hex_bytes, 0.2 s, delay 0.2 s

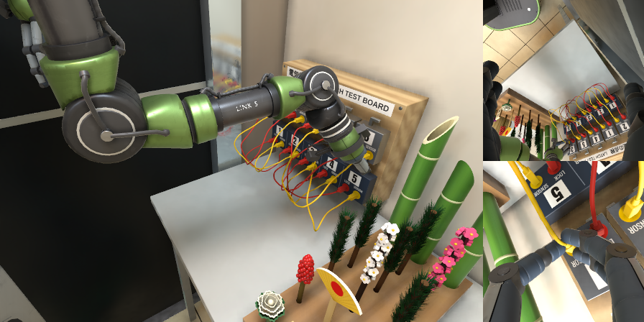R 276 350 525, 59 67 45, -23 -40 89, 1, tips 0 -6 144, 12 6 146, -12 17 147. L -344 146 573, 21 97 9, 21 -14 97, 126, tips 0 75 145, 12 -74 147, -12 -74 147. Base. Camera 1370, 0 56 83, 100 0 0

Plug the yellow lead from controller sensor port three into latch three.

7C381C829800800800FFF80081B7F38007F17F28007E67F3800800800800800800000800800800800800800800800800800800800
